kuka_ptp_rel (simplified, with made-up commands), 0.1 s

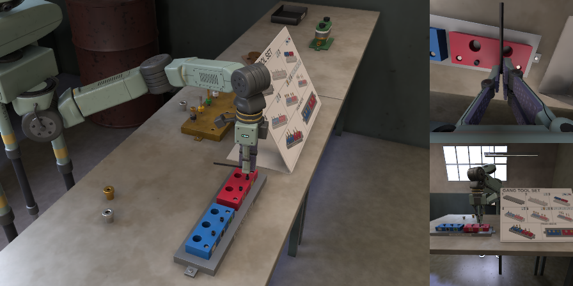R joints -42 105 80 67 79 105 143, 828 73 92, 0 0 -100, -16 99 0, 4. Torso joints 571. Base. Camera 1118 -764 767, -34 75 -56, 91 41 -1

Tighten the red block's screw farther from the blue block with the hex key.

PTP_REL {A1 0.10, A2 0.34, A3 0.32, A4 -0.13, A5 -0.31, A6 -0.12, A7 -6.26}
GRIP(0.0)
